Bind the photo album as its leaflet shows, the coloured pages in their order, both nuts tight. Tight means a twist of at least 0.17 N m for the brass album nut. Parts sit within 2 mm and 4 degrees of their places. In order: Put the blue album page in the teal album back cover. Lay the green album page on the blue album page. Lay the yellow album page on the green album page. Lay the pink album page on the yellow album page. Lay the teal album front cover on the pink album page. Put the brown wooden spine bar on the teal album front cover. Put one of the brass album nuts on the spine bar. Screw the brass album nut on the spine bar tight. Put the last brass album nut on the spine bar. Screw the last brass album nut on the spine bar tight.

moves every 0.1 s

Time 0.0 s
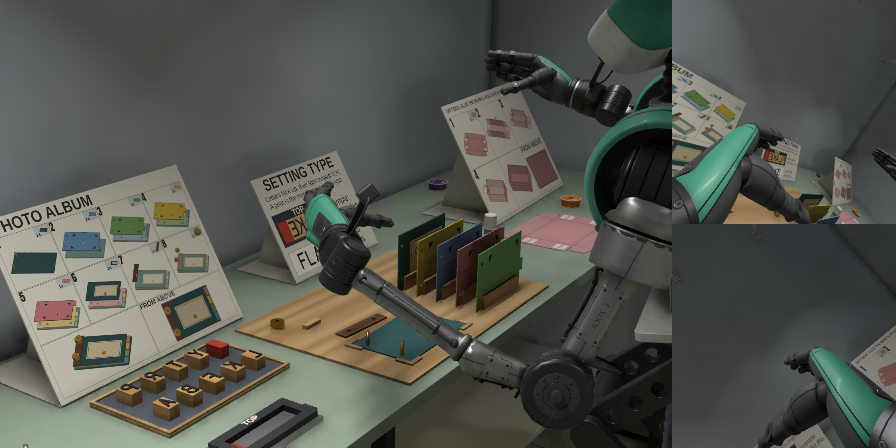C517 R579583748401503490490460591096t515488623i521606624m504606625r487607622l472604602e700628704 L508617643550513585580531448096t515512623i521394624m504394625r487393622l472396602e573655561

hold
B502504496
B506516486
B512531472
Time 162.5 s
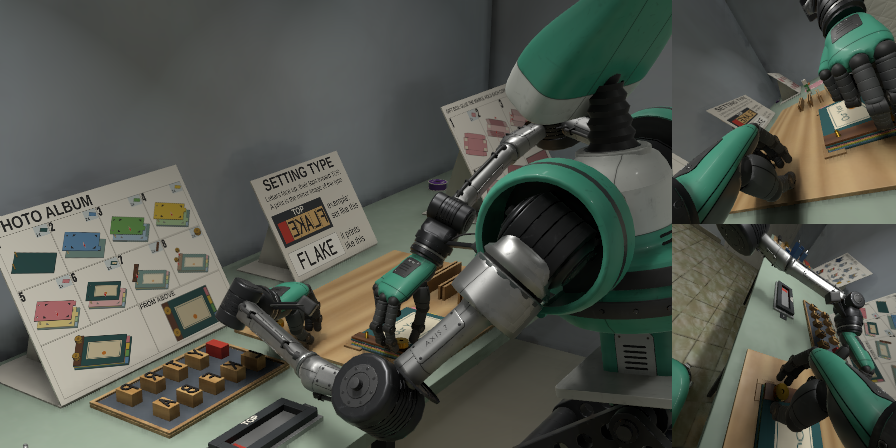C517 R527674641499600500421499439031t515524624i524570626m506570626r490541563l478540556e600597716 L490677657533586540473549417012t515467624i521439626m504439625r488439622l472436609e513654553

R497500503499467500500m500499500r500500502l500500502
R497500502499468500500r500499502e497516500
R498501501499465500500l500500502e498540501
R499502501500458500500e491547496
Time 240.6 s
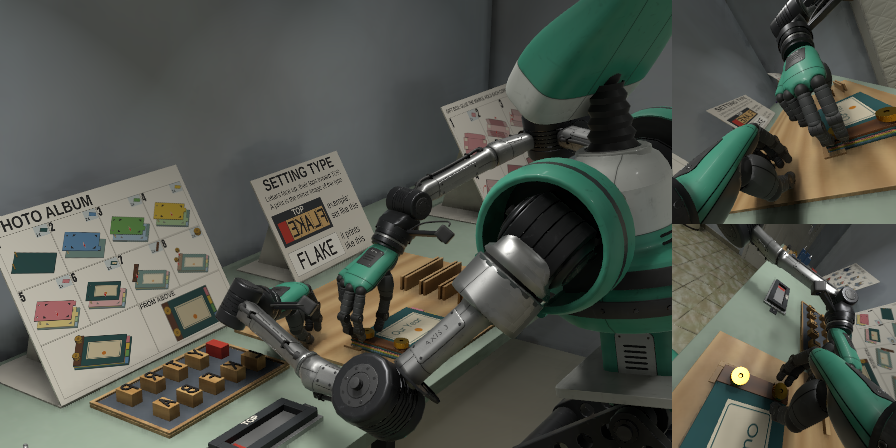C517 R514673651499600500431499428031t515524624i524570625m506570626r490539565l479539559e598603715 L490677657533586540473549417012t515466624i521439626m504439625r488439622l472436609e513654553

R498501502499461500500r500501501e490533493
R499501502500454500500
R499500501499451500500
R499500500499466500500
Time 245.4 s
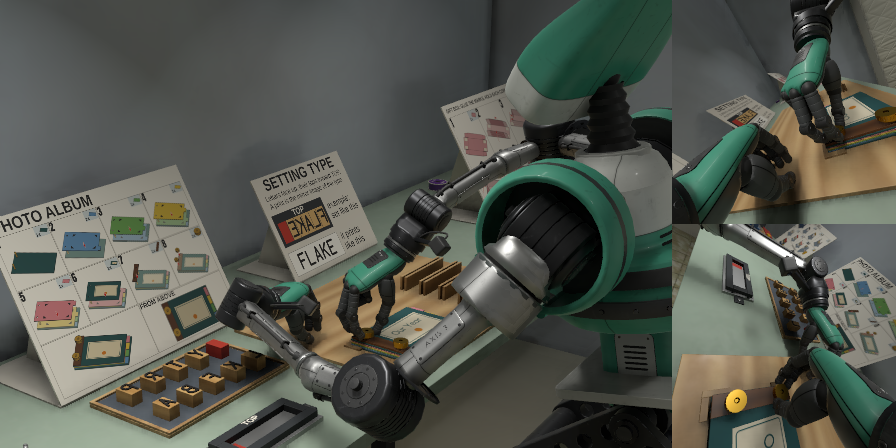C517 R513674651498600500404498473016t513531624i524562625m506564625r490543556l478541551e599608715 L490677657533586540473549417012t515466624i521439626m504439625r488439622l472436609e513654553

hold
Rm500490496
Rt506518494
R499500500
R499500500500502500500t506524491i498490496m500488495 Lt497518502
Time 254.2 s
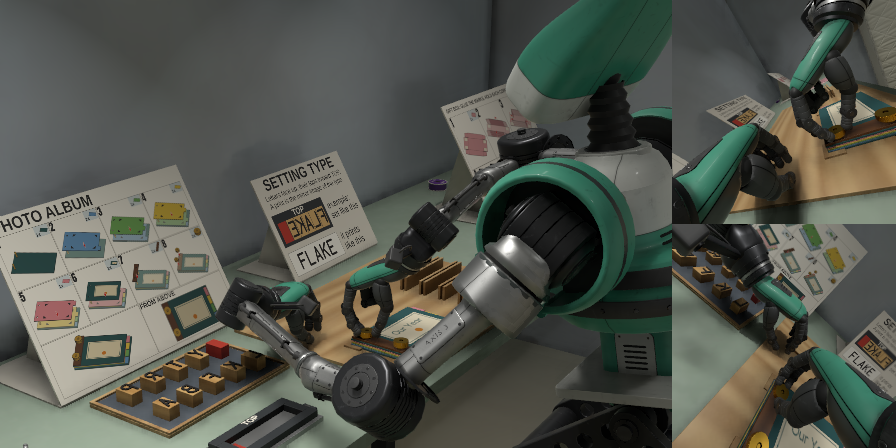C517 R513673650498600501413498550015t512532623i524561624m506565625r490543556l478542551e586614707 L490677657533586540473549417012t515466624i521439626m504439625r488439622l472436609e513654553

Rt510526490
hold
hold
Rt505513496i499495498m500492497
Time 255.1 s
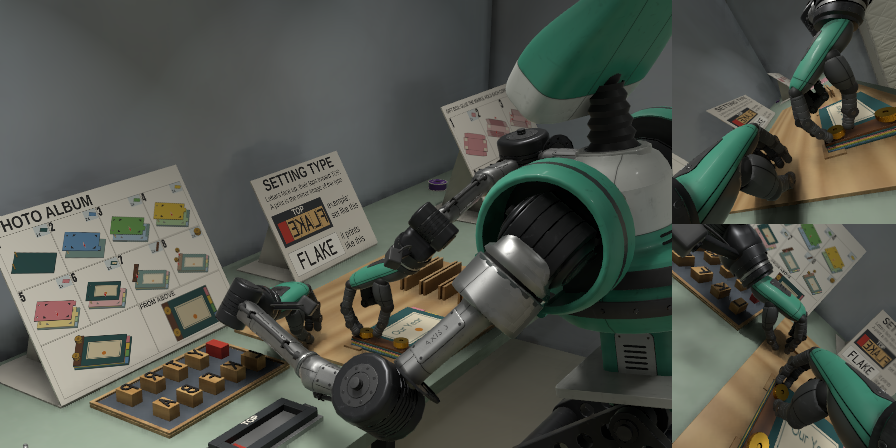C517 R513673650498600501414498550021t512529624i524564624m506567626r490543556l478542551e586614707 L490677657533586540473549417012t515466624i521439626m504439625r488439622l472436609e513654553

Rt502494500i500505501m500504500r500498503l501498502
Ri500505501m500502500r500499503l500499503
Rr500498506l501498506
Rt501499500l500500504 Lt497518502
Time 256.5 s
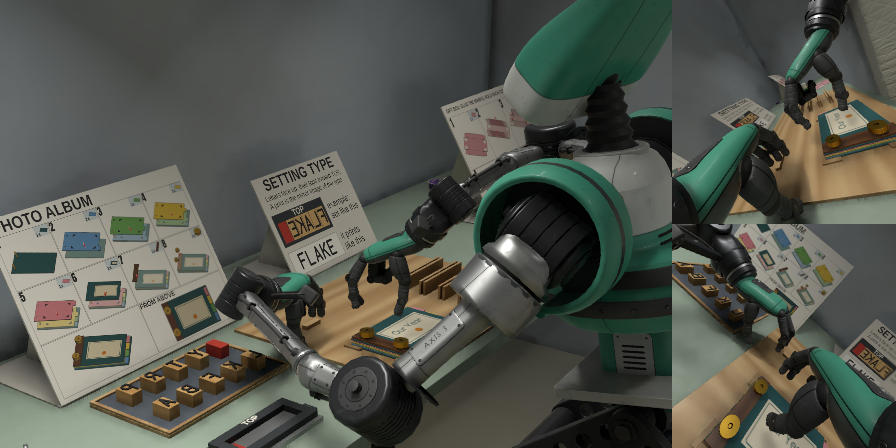C517 R519663658490599493407494536058t514510624i524584625m506583625r490540566l479539560e600611716 L490670652533586539473548417061t512502623i521426626m504426625r488427622l472424609e513653549

R537471538489476513500i500501500m500502500e606486525 L505463470t502489501
R537474537489476513500e605486510 L505467473t503480502
R531478532490479512500e586488497 L503482484t502480501
R524481527491483510500e566489491 L501494495
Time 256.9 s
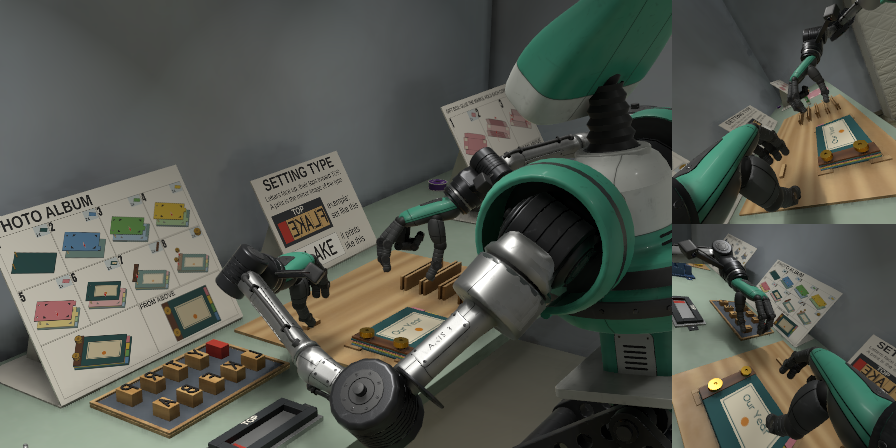C517 R533653671479594475402480507060t514509624i524584625m506585625r490540566l479539560e639605721 L492659643532586539473548417044t515484625i521425626m504426625r487425622l472423609e512650539

R521484525492484509500 L500501499t501495500
R515487520494489507500
R507493511 Lt500499500
hold
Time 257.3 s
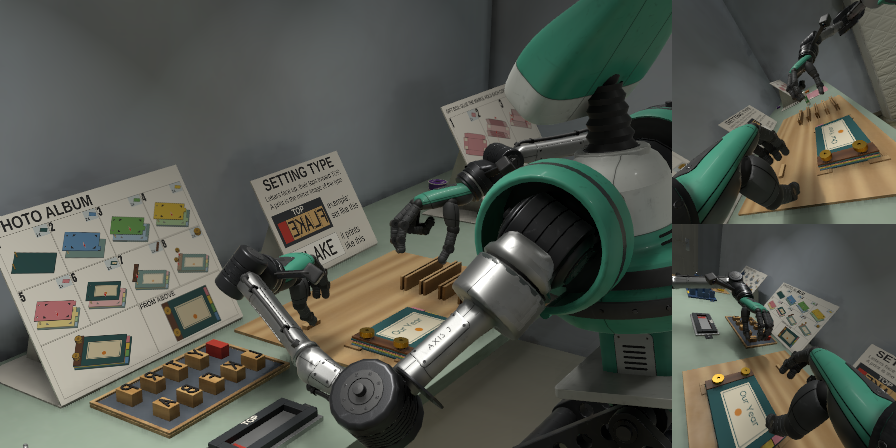C517 R538648677476591466404473497060t514509624i524584625m506585625r490540566l479539560e654604717 L492659643533586539473548417041t515481625i521425626m504426625r487425622l472423609e512650539

R499501500499499500500
R500501500
hold
hold
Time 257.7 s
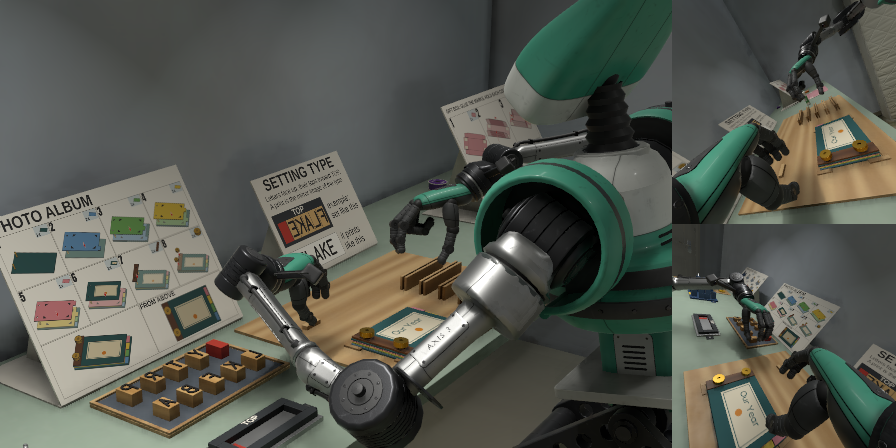C517 R537648677476590465404473496060t514509624i524584625m506585625r490540566l479539560e654604717 L492659643533586539473548417040t515481624i521425626m504426625r487425622l472423609e512650539

hold
hold
R501500499
L500500499
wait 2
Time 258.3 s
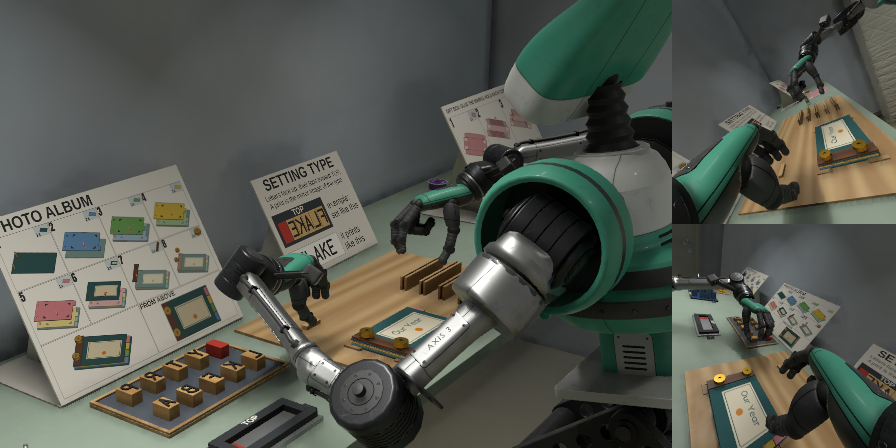C517 R538648676476590465404473496060t514509624i524584625m506585625r490540566l479539560e654604717 L492659643533586539473548417040t515481624i521425626m504426625r487425622l472423609e512650539

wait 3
R500500499 L500500500
hold
hold
L500500500
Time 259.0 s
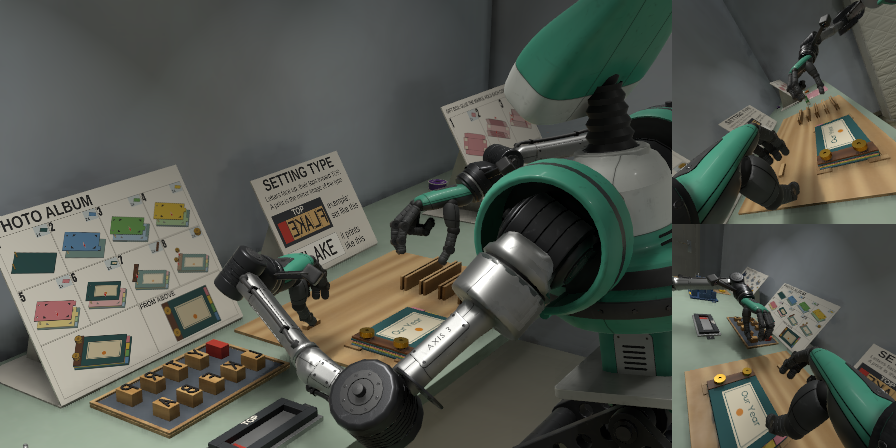C517 R538648676476591465404473496060t514509624i524584625m506585625r490540566l479539560e654604717 L492659643533586539473548417040t515481624i521425626m504426625r487425622l472423609e512650539

hold
hold
hold
hold
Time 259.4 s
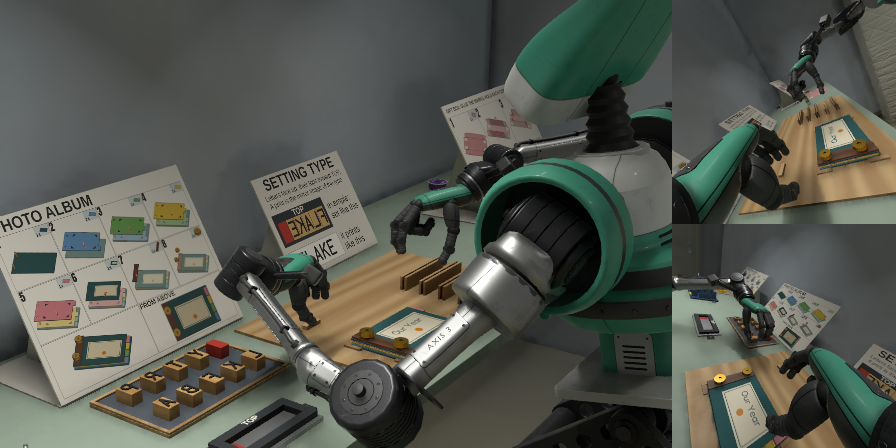C517 R538648676476591465404473496060t514509624i524584625m506585625r490540566l479539560e654604717 L492659643533586539473548417040t515481624i521425626m504426625r487425622l472423609e512650539

hold
hold
hold
hold
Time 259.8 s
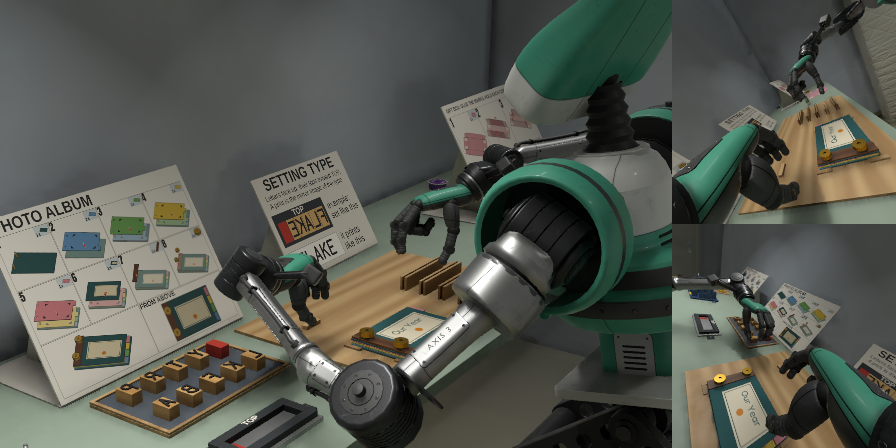C517 R538648676476591465404473496060t514509624i524584625m506585625r490540566l479539560e654604717 L492659643533586539473548417040t515481624i521425626m504426625r487425622l472423609e512650539

done
